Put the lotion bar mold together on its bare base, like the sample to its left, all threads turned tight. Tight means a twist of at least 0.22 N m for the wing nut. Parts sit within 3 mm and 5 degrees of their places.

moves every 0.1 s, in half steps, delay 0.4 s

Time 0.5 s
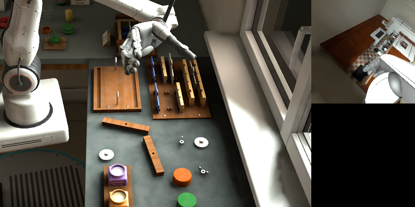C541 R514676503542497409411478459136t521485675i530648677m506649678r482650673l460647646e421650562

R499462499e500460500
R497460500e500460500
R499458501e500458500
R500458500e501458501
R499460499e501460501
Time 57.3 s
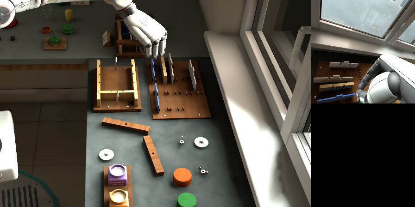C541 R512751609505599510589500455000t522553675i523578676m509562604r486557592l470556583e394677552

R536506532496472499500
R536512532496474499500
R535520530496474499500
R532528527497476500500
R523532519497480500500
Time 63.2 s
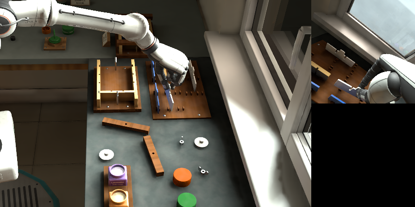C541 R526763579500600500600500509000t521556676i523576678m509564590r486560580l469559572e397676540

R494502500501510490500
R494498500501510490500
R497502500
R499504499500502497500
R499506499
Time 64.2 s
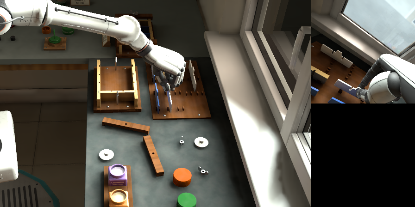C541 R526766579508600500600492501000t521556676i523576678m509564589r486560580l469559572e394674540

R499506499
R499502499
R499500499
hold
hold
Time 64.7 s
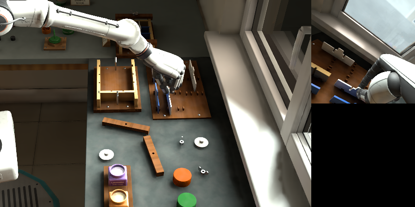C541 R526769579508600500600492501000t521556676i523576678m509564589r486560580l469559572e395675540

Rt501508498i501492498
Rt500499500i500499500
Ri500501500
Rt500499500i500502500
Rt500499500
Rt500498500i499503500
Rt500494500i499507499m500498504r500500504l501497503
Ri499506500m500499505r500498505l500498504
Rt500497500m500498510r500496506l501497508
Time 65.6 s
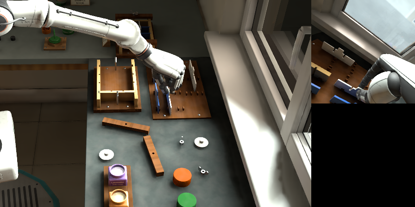C541 R526769579508600500600492501000t521554676i523578679m509564589r486560580l469559572e395675540

Rm500500507r500498507l500500505
R499492499l501499503
R499484499m499500503r500500506l501500502
R499472499m499500503r500500503l501500502
R499462499m500500503r500500503l500500502
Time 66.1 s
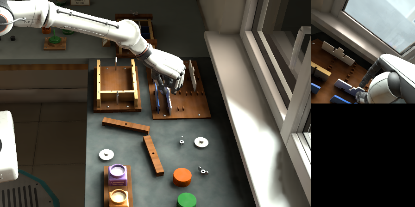C541 R526769579508600500600492501003t521549676i522584678m509562599r486557587l469556580e395675540

R499462499m500500503r500500502l500500503
R499468499m500500503
R499478499
R499490499l501499501
hold
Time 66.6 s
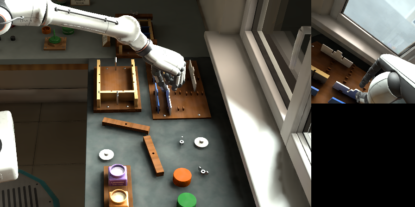C541 R526762579508600500600492501003t521549676i522584678m509562603r486557593l469556583e393674540

hold
Rt500498501i500503501m500500502
Rt500485503i499519503m499501516
Rt500466504i501531504m498513545
Rt500448500i507546500m497553565
Rt501456497i509542497m500582553
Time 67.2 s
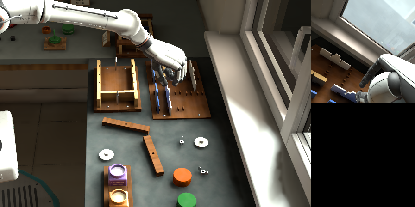C541 R526759579508600500600492501004t521548677i522585679m509562606r486557594l470555585e393674539

Rt501468495i508531495m502571526
Ri506516496m503535504
Rm502512499
hold
hold
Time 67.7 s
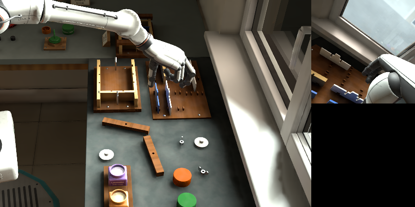C541 R526759579508600500600492501127t522492677i530642679m507637679r486557594l470555585e393674539

Rm500501500
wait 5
R499492501t500510501i500498499m500494500
R499486507t500515501i500493499m500489500
R498482520497500500500t499515501i500491499m500488500
R497486533496500502500t499512500i501490499m500488500
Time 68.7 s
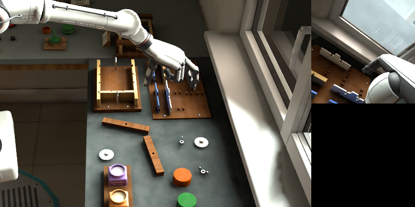C541 R526759579508600500600492501136t522485675i533643679m509649678r486557594l470555585e393674539

R496490543494498503500t500513500i501488500m500488500
R494492550492496503500t500513500i500487500m500488500
R494494553489496503500t500512500i500487500m500488500
R496498554489498503500t500511500i500487500m500488500
R496500554489498503500t500509500i500487500m500488500
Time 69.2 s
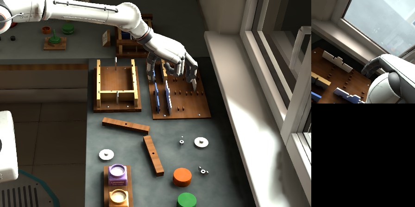C541 R525756586507600498600493502104t521505677i534630678m509632678r486557594l470555585e394675542

R494500555489496503500t500509500i500488500m500488500
R494504553490496502500t500509500i500488500m500488500
R493508551490496502500t500509500i500488500m500488500
R494516550490496502500t500509500i500488500m500488500
R496522545490496502500t500509500i500488500m500488500
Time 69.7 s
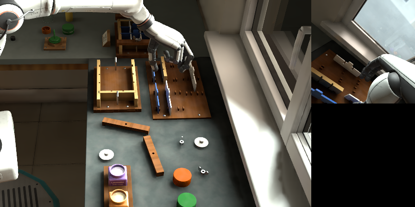C541 R524756600504599487600497505067t521522677i534609678m509613678r486557594l470555585e400679550

R497530530493498502500t500510500i500489500m500488500
R498530517496498502500t500511500i500495500m500489500
R499524507497498500500t500511500i500496500m500495500
R499516504t500504500m500497500
R497508500500500500500i500499500
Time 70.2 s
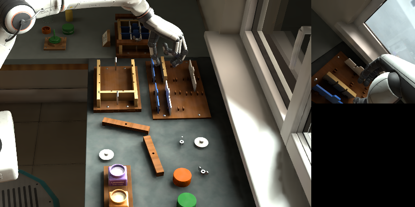C541 R523761612503597477600499508034t521536677i534590678m509593678r486557594l470555585e405685559

Rt500503499i499498499m500497499r500500499l500500499
R500498497t500502500i499500500m500499500r500501500l500501500
Rt500503499i500499500m500499499
Rt500505498i500497499m500498499r500501497l500501497
Rt499500500i501500500m500501500r499500500l500499500
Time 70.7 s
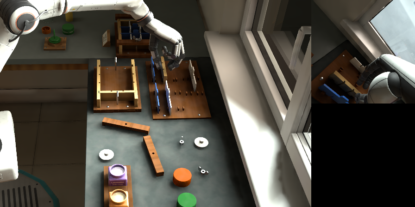C541 R523766614502597476600500509019t521546676i533585678m509586678r486557593l470555584e406686561

Rt500498501m500501501r500499501
Rl500499502
Rr500500501
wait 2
Rl501500500
hold
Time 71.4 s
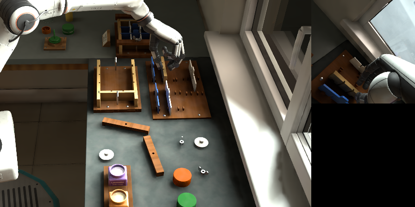C541 R523766614502597476600500509019t521546677i534586678m509586678r486557594l470555585e406686561

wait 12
R499500499
R499504499
R499508499
R497510497
R497510497500502500500
R499508499
R499508499
R500508497
R500510497
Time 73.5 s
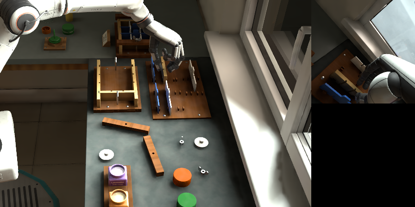C541 R523769614502597476600500508019t521546677i534586678m509586678r486557594l470555585e406687561

R499510499
R499510499
R499508499
R500506497
hold
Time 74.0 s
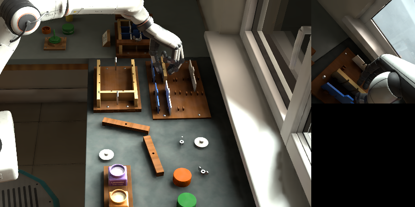C541 R523772614502597476600500508019t521546677i534586678m509586678r486557594l470555585e407687562

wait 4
R497496497
hold
hold
hold
Rt500505500i500496500m500495500
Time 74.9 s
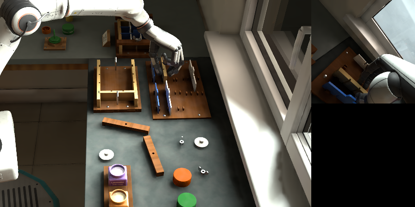C541 R523773614502597476600500508019t521546677i534586678m509586678r486557594l470555585e407687562

hold
Rt500505500i500495500m500495500
Rt500505500i500495500m500495500
Rt500500499i500498500m500499500
Rt501508497i499497499m500496498r500500498l500500499
Rt502518494i498493497m499492496r500500496l501500496
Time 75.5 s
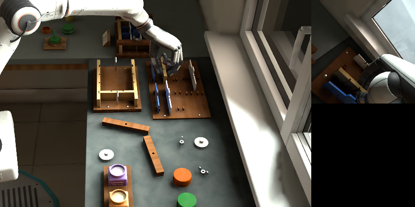C541 R523773613502597476600500508010t522550677i534582678m509582678r486557594l470555585e407687562

Rt503527490i497489495m499488494r500500496
R499492499r500500496l501501496
R499476499i497488496m499487494r500500496l501501496
R496454499500498500500i498488496r500500496
R490430499500492500500r500501496l501501497
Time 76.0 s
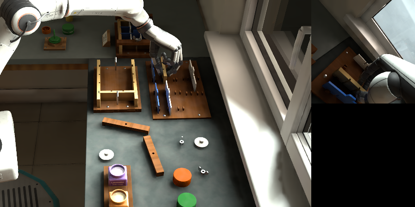C541 R523773613502597476600500508007t522552676i534580678m509580678r486557591l470555582e407687562

R479422499500478500500t502524491r500501496l500501497
R462432500500456500500
R449450499500442500500r500501496l500501497
R442466500499436499500
R442480500499436499500
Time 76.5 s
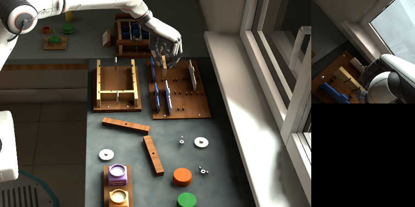C541 R521760614504597476599500516006t522553676i534581678m509580678r486557585l470557576e403683558

R449490499500442500500r499502498l500501498
R453494497501446501500
R455498496501448501500
R456500497501450501500r499502499l500501500
R455500498501448501500
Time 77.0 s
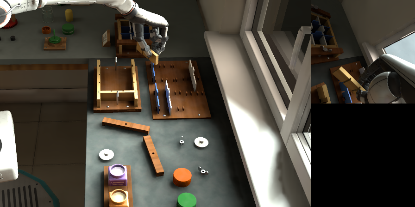C541 R507752615519596480574499567006t522553676i534581678m509580678r486558581l470558573e388673546

R455502498503448503500
R453504497503448503500
R449508499501450501500
R446510499501452501500
R455518498501460501500
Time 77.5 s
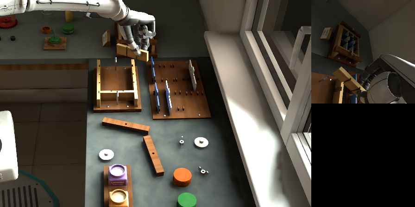C541 R495751616527596492533499594006t522553676i534581678m509580678r485561579l469560572e382671540

R469524498502470504500
R483520498502484504500
R494510497500494503500
hold
R499500499
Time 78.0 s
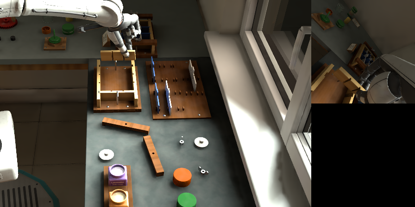C541 R484755616529595504493498600006t522553676i534581678m509580678r485561579l469560572e381670538

hold
hold
R500504497501498501500t502523492i497487495
R501508499504498501500
R501510499504498501500
R500510497
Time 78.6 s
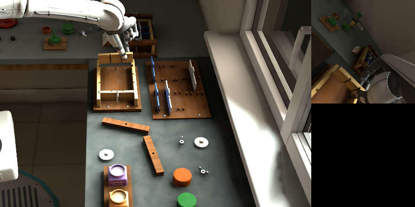C541 R483756616528596505490498600006t522553676i534581678m509580678r485561579l469560572e382670538

R498510496
R497508497
R499506499
R499506499
R496504499
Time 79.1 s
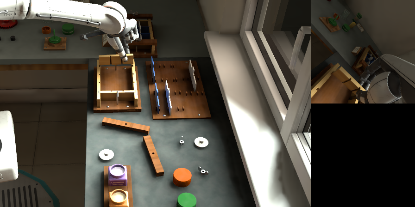C541 R483760616527596508489495599006t522553676i533581678m509580678r485561579l469560572e384671538

R494502497499500501500
R497500497500500503500
R501502499500500506500
R503504500500500506500
R503504500500500506500
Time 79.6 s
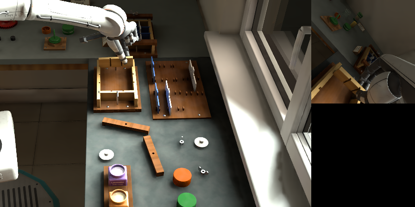C541 R483761616527596507489496599006t521553676i533580678m509580678r485561579l469560572e384671538

hold
R501498499
hold
hold
Rt501523492
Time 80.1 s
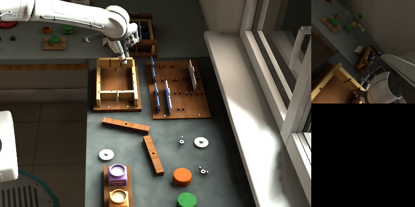C541 R483763616523597507489495599006t521553676i533580678m509580678r485561579l469560572e387672539

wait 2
R500510497
R500520497
R499524499
R499520499
R497518497
R499518499
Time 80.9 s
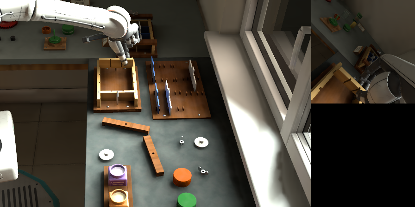C541 R483765616523597507489495599006t521553676i533580678m509580678r485561579l469560572e388672540

R499514499
R497512497
R497506497
hold
hold
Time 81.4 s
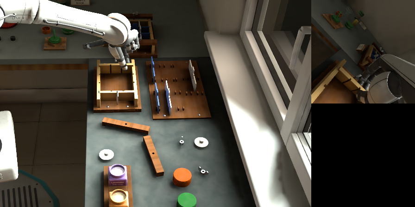C541 R483770616523597507489495599006t521553676i533580678m509580678r485561579l469560572e389673540

R499498499
hold
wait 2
R499498499500500500500
hold
hold
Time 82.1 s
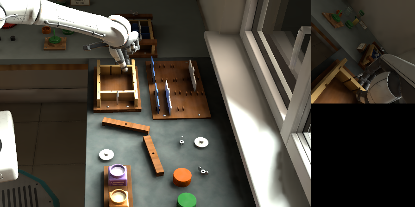C541 R484771617522597507490495599006t521553676i533580678m509580678r485561579l469560572e389673541

hold
Rt500516495i499491497m500491496
Rt500505499i500497499m500497499r501500500l499500500
Rt500499500i500501500m500501500
Rt500499500i500502500m499501500
Rt500499500i500502500m500502500
Rt500498500i500502500m500502500r499500500l501500500
Rt500496500i500505500m500506500r499499502l501500502
Rt500495500i500505500r499499505l502496504
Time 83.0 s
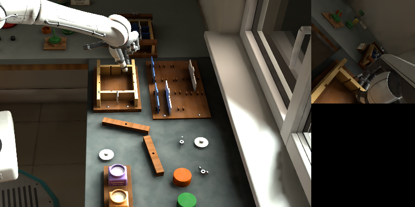C541 R484771617522597507490495599009t521551677i533582678m509581678r486561579l467560572e389673541

Rt500497500i500503500m500503500r500498505l502495506
Rr500498509l501499506
R499496499r500499506l501500504
R499488499r500500505l501500502
R497478497r500500503l500500502
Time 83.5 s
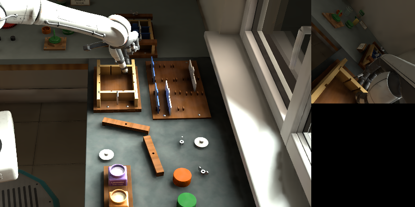C541 R483771617522597507489495599020t521546677i533587678m509587678r485560583l469557575e389673541

R497462497r500500503l500500502
R500450497l500500502
R500444497r500499502l501500502
R499450499l501500502
R499460499
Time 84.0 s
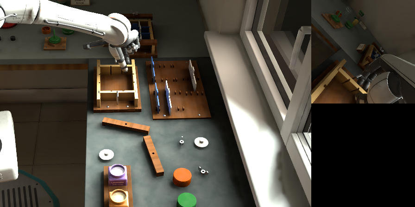C541 R483767616522597507489495599020t521546677i533587678m509587678r486558592l469556581e388672540

R500470500l501499501
R499484499
R499494499
hold
hold
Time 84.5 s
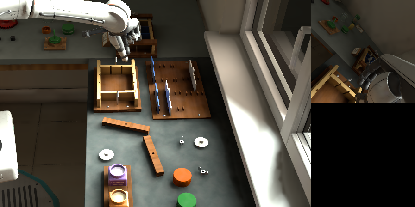C541 R483755616522597507489495599020t521546677i533587678m509587678r486557594l470556584e385671539

hold
Rt500492502i500510503m500494495
Rt500473504i498531505m498479476
Rt501458502i494548501m499475452
Rt501454498i489547495m501485442
Rt501467496i491531494m502497456
Rt500478496i494514496m501501477
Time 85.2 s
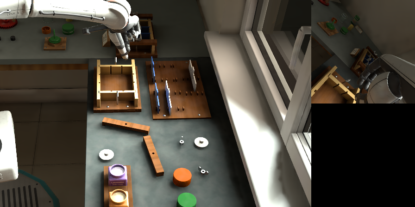C541 R483754616522597507489495599031t521536679i533600682m508578670r486557594l470555584e385671539

Rm500499491
hold
Rt500506501i500497501
R501492496t500512502i500492502
R507486493500504500500t500515502i500489502
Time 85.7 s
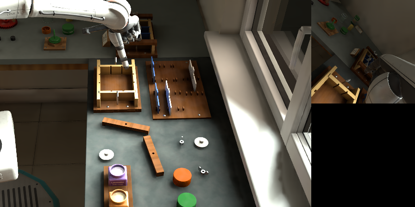C541 R483754616522597507489495599098t522486676i522648676m509563608r486557594l470555584e385671539

R517484485500510503500i500487501
R523486478499514507500i500489500
R529490472499520510500t500501498i500490499
R532492472499524510500t499501498i499490500
R530496474500524511500t500507499i500489500
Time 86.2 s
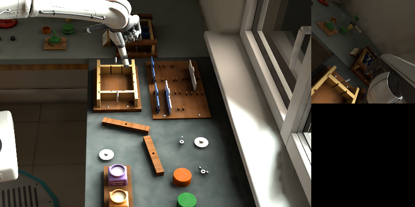C541 R485753615522597506492495600082t522497677i522638679m508562606r486557594l470555584e386671539

R528498474500524511500t500511500i500488500
R526498475502524510500t500511500i500489500
R525498477502524510500t500511500i500488500
R525498477502524510500t500510500i500488500
R523496478502524510500t500510500i500488500
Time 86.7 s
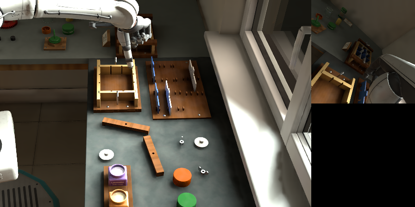C541 R493751608511599502515496599061t522507677i522618678m508562606r486557594l470555584e390673539

R522498480502524510500t500510500i500487500
R522498480503524508500t500510500i500487500
R522498477503524508500t500511500i500487500
R521498478506524508500t500511500i501489500
R519498480506524508500t500512500i500493500
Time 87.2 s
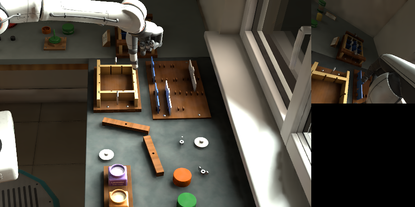C541 R499751603502600502535497594039t522521677i522602678m509561605r486557594l470555584e394674538

R521498478506524508500t500512500
R521498478506524508500t500512500
R521500478506524508500t500503499i501495499m500500499
R521498478506524508500t501509497i502488496m500500496r500501496l500501497
R519498480507524507500t500501500i500500499m500501500r500501500l500500501
